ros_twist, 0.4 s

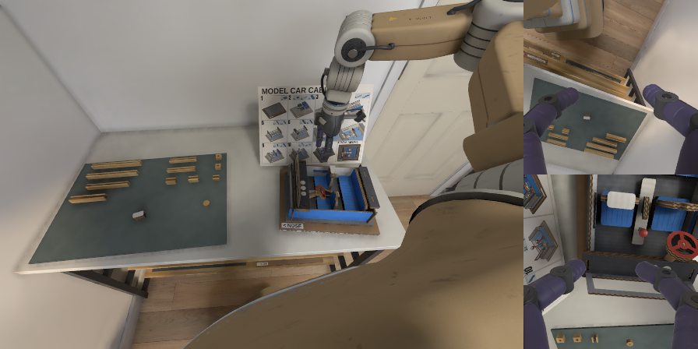R 367 -436 198, 0 0 -100, -85 53 0, 47, tips 0 -32 146, 0 32 147. L 178 291 504, 0 1 -100, 4 100 1, 60, tips 0 39 146, 0 -38 146. Base. Head -32 52. Camera 76 -50 652, 53 -32 -79, -52 -85 -1

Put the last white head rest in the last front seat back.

right_twist: {linear: {x: 0.006, y: 0.008, z: 0.001}, angular: {x: -0.01, y: 0.00, z: 0.00}}
right_gripper: {position: 0.048}
right_thumb: {thumb_x: 0.000, thumb_y: 0.000, thumb_z: 0.000}
right_index: {index_x: 0.000, index_y: 0.000, index_z: 0.000}
left_twist: {linear: {x: 0.008, y: 0.011, z: -0.003}, angular: {x: -0.01, y: 0.00, z: 0.00}}
left_gripper: {position: 0.060}
left_thumb: {thumb_x: 0.000, thumb_y: 0.000, thumb_z: 0.000}
left_index: {index_x: 0.000, index_y: 0.000, index_z: 0.000}
cmd_vel: {linear: {x: 0.090, y: 0.224}, angular: {z: 0.481}}
head: {pan: 0.00, tilt: 0.00}
